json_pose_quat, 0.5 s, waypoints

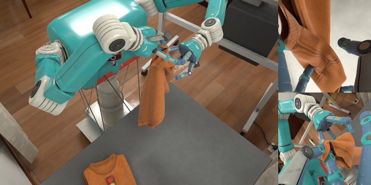R 444 -54 1329, 8 78 -62, -15 -60 -78, 0, tips 0 -3 123, 75 0 122, 0 4 127, -84 0 118. L 457 -8 1200, -1 -97 -25, 85 12 -51, 61, tips 0 37 123, 93 0 112, 0 -38 123, -93 0 111. Base. Camera 800 -471 1841, -43 39 -81, 68 74 0
{"right": {"position": [0.444, -0.054, 1.329], "rotation": [0.438, -0.895, 0.083, -0.003], "gripper": 0.000, "thumb": [0.000, -0.003, 0.123], "index": [0.075, 0.000, 0.122], "middle": [0.000, 0.004, 0.127], "ring": [-0.084, 0.000, 0.118]}, "left": {"position": [0.457, -0.008, 1.200], "rotation": [0.295, 0.391, 0.689, -0.535], "gripper": 0.061, "thumb": [0.000, 0.037, 0.123], "index": [0.093, 0.000, 0.112], "middle": [0.000, -0.038, 0.123], "ring": [-0.093, 0.000, 0.111]}, "base": [0.000, 0.000, 0.000]}

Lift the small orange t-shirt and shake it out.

{"right": {"position": [0.444, -0.053, 1.329], "thumb": [0.000, 0.028, 0.094], "index": [0.076, 0.000, 0.122], "middle": [0.000, -0.047, 0.073], "ring": [-0.086, 0.000, 0.117]}, "left": {"position": [0.457, -0.007, 1.201], "rotation": [0.295, 0.390, 0.689, -0.535], "gripper": 0.062, "index": [0.096, 0.000, 0.108], "middle": [0.000, -0.037, 0.123], "ring": [-0.096, 0.000, 0.108]}}
